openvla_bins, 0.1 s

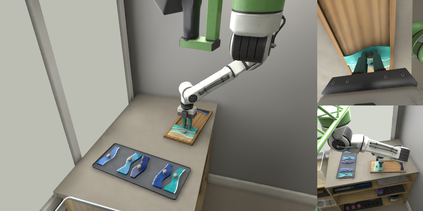R 163 115 1309, 6 87 49, 88 18 -44, 21. Base. Camera 802, -4 -86 -50

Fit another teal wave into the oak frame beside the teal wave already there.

128 130 128 129 127 130 31 128 128 128
